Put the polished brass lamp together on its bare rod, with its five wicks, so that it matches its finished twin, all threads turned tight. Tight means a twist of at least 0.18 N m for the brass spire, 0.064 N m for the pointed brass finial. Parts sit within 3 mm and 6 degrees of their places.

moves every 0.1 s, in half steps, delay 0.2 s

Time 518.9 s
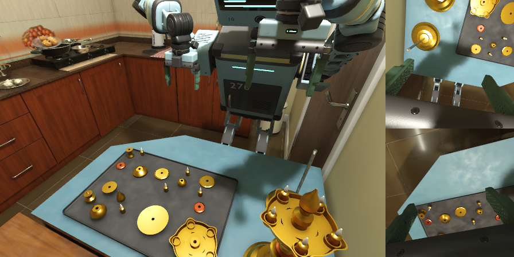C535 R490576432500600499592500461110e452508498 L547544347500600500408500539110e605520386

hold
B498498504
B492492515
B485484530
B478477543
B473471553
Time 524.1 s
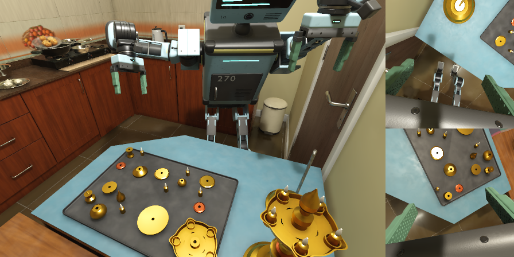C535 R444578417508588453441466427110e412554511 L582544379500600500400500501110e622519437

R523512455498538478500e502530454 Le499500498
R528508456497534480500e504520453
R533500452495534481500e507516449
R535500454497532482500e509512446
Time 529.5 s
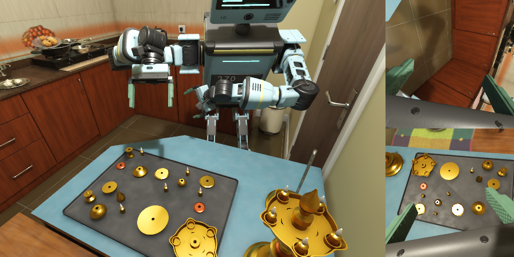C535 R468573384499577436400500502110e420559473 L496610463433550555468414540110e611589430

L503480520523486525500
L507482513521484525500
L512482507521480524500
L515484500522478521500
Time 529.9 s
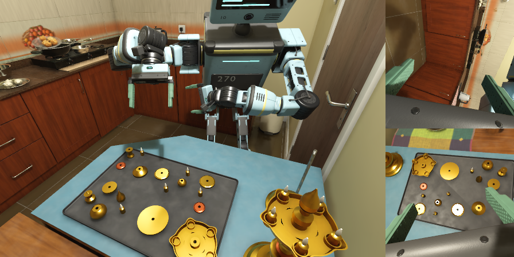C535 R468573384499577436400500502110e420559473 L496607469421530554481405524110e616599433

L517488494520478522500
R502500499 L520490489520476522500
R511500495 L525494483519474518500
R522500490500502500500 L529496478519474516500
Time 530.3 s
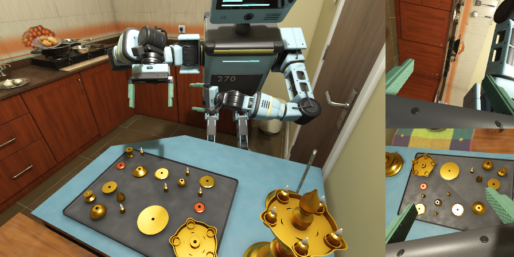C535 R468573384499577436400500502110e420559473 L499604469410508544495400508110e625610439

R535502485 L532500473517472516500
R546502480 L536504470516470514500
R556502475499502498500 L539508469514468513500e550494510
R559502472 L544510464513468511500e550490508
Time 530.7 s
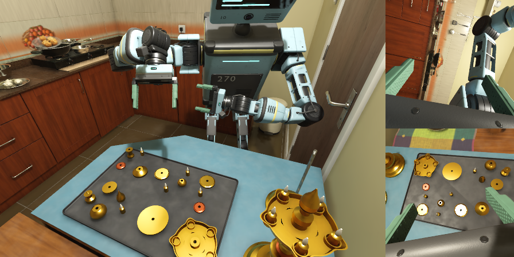C535 R473573382499577436400500503110e422558469 L505603464404491525508400495110e635617447

R565502471500502500500 L550516460513466509500e550496516
R567502470500504500500 L553518459510466508500e548506527
R493500504500500500500 L502498499500500500500
hold
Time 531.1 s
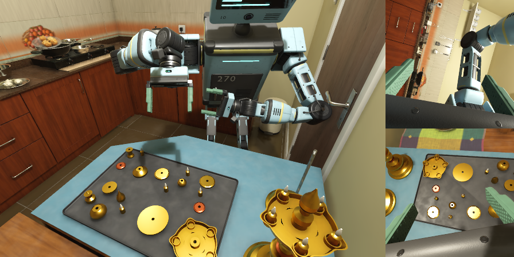C535 R487574376498577436400501504110e432557455 L513605458402482503517402488110e644616448

hold
R505502497
hold
hold
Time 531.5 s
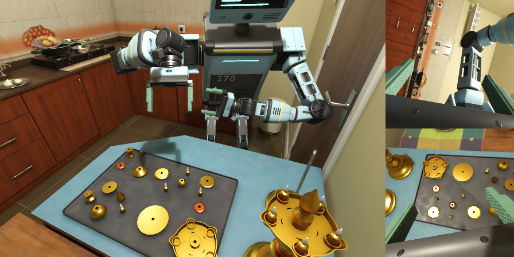C535 R484574377498577436400501504110e429558459 L513604458402483503517402488110e644616448

Le501520518
hold
Le500526525
hold
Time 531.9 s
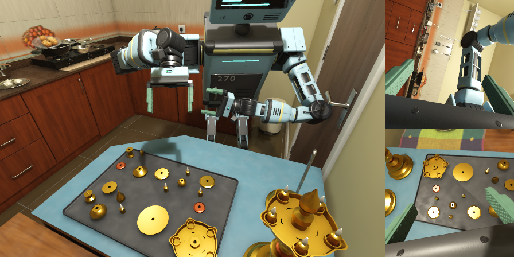C535 R484574377498577436400501504110e429558459 L513605458402483503517402488110e644618450

L500500500e499518519
hold
hold
hold
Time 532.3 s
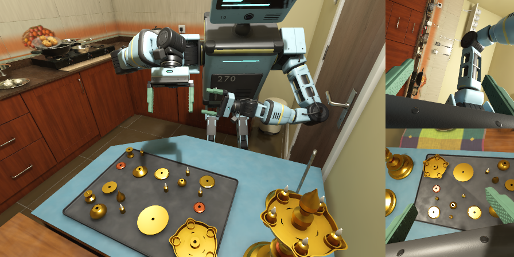C535 R484574377498577436400501504110e429558459 L513605458402483503517402488110e644621453

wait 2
L501496502501500502500
L501492502501500504500
L501484504500498508500
L501478504499498511500
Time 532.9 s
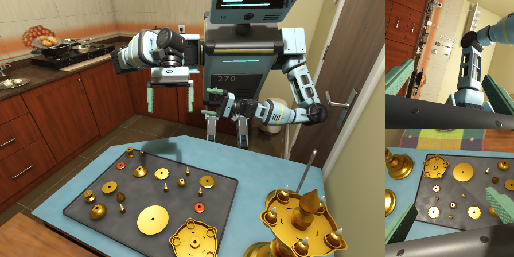C535 R484574377498577436400501504110e429558459 L513604458402482503517402488110e644622454

L503472503499498513500
L504468501500496515500
L508466498500494516500
L513466493500492516500
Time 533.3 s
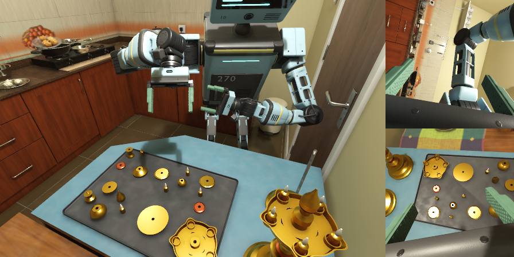C535 R484574377498577436400501504110e429558459 L514599459404474502526404489110e642629462

L517470487500490516500
L522474482500486515500e483544579
L525482477499482513500
L530490472501480510500e482536589
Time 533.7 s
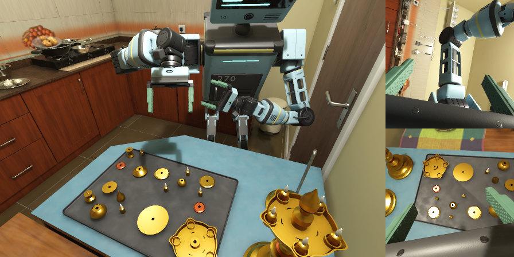C535 R484574377498577436400501504110e429558459 L516593458407464497536407490110e640635471

L535500466502478506500e483530593
L538512463502478501500e484526595
R500500500 L540524463504476499500e484520595
L542534464505476495500e485512593
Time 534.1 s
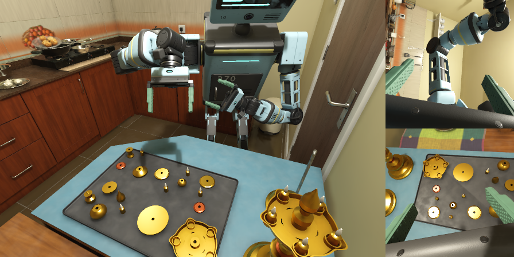C535 R484574377498577436400501504110e429558459 L524591451411457482544410497110e636644495

L543542468506476492500e486506588
L544550470508478490500e487500584
L541552475507480488500e487496578
L540552479509480485500e489492569
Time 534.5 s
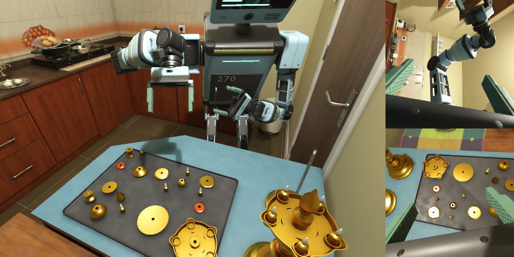C535 R484574377498577436400501504110e429558459 L532598444414461468541409501110e634646509

L537550484509482487500e491492562
L532544489507486488500e493492551
L525538493508490490500e494492539
L519528495506494492500e495494528
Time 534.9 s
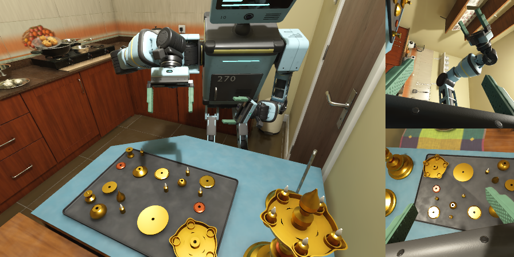C535 R484574377498577436400501504110e429558459 L541609440416472453531405500110e632644525

L512516497503496495500
L504506499
hold
L500502500
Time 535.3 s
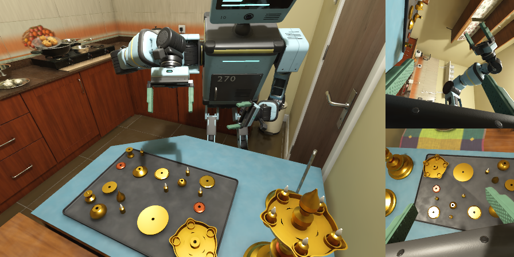C535 R484574377498577436400501504110e429558459 L545615439417479448525403498110e631643531

hold
hold
B502501506
B507502520
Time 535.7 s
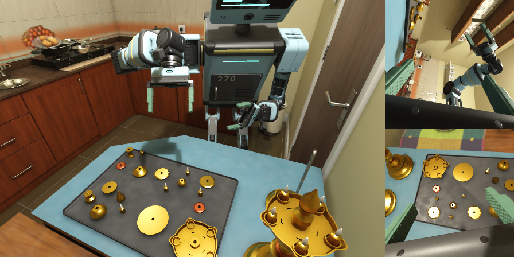C535 R484574377498577436400501504110e429558459 L545615439417479448525403498110e631643531

B514504537
B519506551
B523508561
B525508567
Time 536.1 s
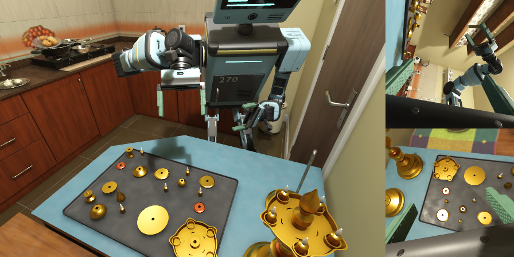C535 R497574368503577436400501496110e434558449 L553615434421479442525403500110e631643532

B525508569
B523508566
B521508558
L501498502 B517506546
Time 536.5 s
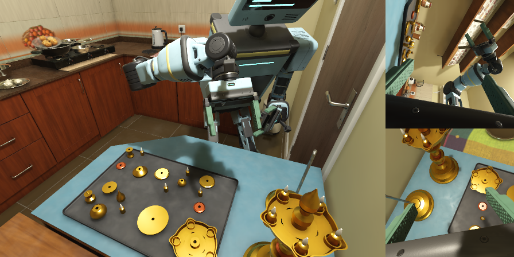C535 R533574348516577438403501476110e455558416 L575615424435479427525403505110e633643536

B511503531
B505501515
hold
hold
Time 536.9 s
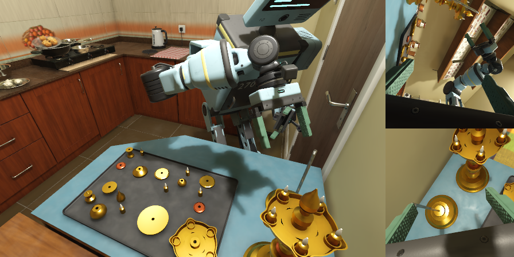C535 R559574340523577441407501465110e476558394 L591615421444479420524403508110e633643539

hold
hold
R518502499
R541502498500502500500
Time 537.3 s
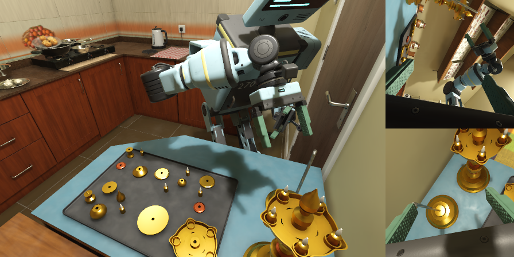C535 R558574340523577440406501465110e475558395 L590615421444479420524403508110e633643539

R572502498
R592502497500504500500
R602502496
R598504495498504501500
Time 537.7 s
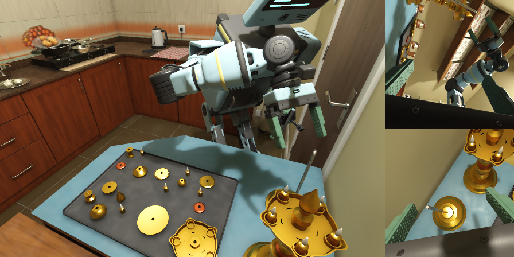C535 R572574340522577440406501466110e488557389 L590615421444479420524403508110e633643539

R578502496
R553502498
R527500499500500500500
hold
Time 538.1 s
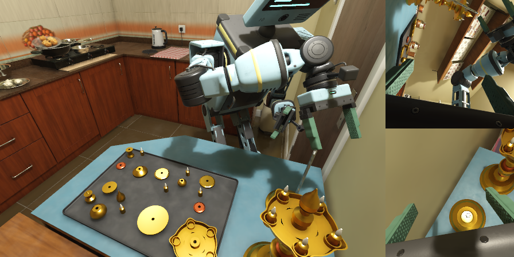C535 R588575339521577439405501468110e502556385 L590615421444479420524403508110e633643539

hold
hold
hold
R493496498e494490502
R486492493
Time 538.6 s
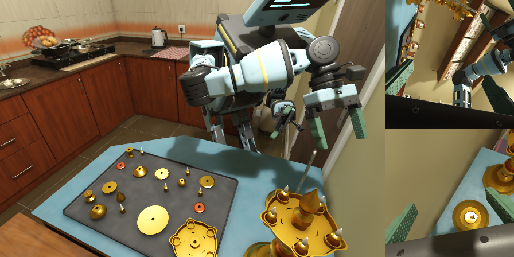C535 R590575339521577439405500468110e505556385 L590615421444479420524403508110e633643539

R481488491
R481490492
R488494495
hold
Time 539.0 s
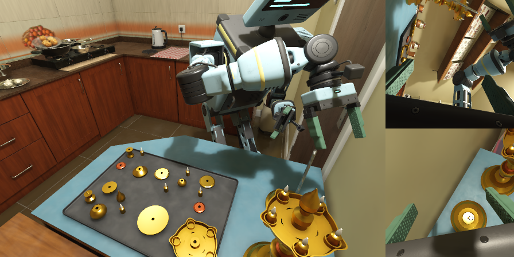C535 R587573338521577439405500468110e503555385 L590615421444479420524403508110e633643539

R500500500
hold
R498500501
R484506496500502500500
R464512491500504500500
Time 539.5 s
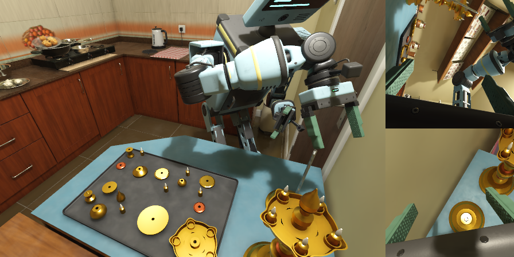C535 R586573337521577439405500468110e502555386 L590615421444479420524403508110e633643539

R438518485500504500500
R418522480500506500500
R407528477500506500500
R403530476500506500500
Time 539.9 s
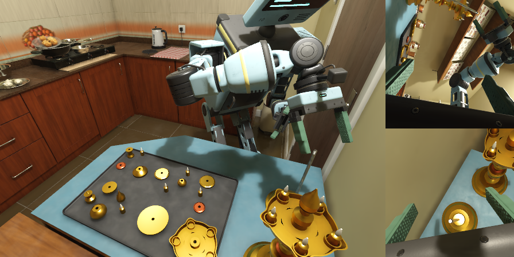C535 R576575335519577439404500470110e496557387 L590615421444479420524403508110e633643539

R403530476500506500500
R401532478500506500500e429512535
R402534482500508500500e432510539
R401538487500508500500e434512542
